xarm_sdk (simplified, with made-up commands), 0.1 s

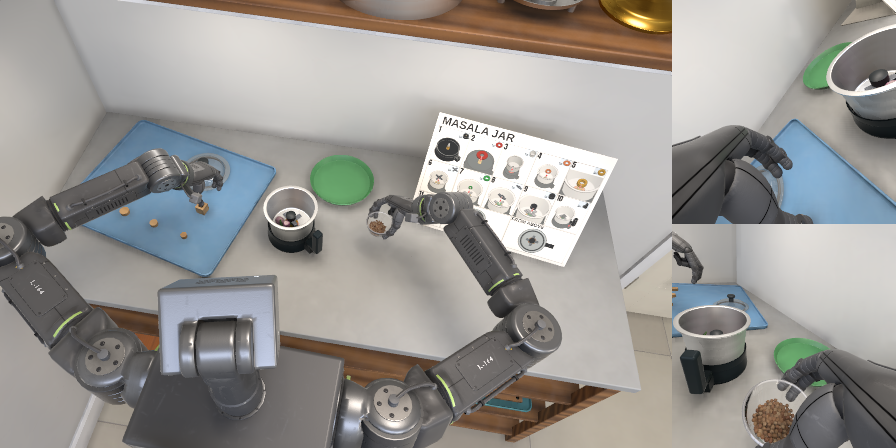R 553 -162 125, -28 42 -86, 84 54 -1, 51, tips 12 7 104, 20 72 105, 5 69 105, -8 35 47, -18 35 43. L 544 253 140, 0 0 -100, -94 33 1, 44, tips 13 -11 105, 20 -68 105, 5 -68 105, -8 -34 55, -18 -33 50. Base. Camera -95 -127 1082, 55 6 -83, 18 -98 5
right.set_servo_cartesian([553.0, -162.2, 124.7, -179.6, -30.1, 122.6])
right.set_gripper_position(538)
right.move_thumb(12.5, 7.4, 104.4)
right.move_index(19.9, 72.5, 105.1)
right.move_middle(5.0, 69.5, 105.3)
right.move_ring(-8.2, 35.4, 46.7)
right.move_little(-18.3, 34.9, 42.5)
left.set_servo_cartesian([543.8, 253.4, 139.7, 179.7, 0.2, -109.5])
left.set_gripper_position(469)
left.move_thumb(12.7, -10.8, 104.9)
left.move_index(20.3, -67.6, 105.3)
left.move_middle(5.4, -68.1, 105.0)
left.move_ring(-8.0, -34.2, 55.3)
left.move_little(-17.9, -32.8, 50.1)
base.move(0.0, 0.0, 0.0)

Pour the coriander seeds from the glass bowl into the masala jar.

right.set_servo_cartesian([574.8, -96.6, 140.1, -180.1, -30.0, 126.8])
right.set_gripper_position(384)
right.move_thumb(13.5, 21.5, 103.3)
right.move_index(19.2, 64.6, 105.1)
right.move_middle(5.0, 61.5, 104.1)
right.move_ring(-8.3, 35.6, 46.5)
right.move_little(-18.1, 34.9, 42.5)
left.set_servo_cartesian([543.7, 253.6, 139.7, 179.7, 0.2, -109.5])
left.set_gripper_position(471)
left.move_thumb(12.6, -10.8, 104.9)
left.move_index(20.2, -67.4, 105.3)
left.move_middle(5.4, -68.2, 105.0)
left.move_ring(-8.0, -34.1, 54.6)
left.move_little(-17.3, -32.7, 49.6)
base.move(0.0, 0.1, 0.0)
